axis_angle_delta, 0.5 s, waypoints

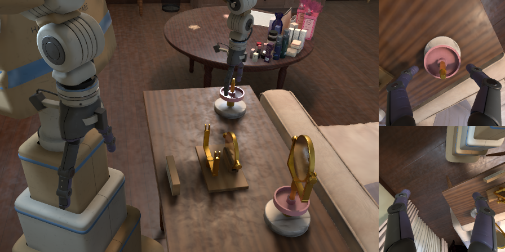R 305 -298 337, 0 0 -100, 0 100 0, 126, tips 0 -74 146, 0 74 147. L 381 491 108, 1 0 -100, 14 99 0, 100, tips 0 59 146, 0 -58 147. Base. Camera 610 -703 791, -25 77 -59, 94 34 5

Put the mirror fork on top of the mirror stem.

right position: 0.0 0.0 0.0; index: 0.0 0.0 0.0
left position: 1.3 -0.6 0.8; rotation: 0.12 0.11 -0.99 1.5; gripper: 7.9; thumb: 0.0 -1.2 0.0; index: 0.0 1.1 0.0
base: 0.0 0.0 0.0
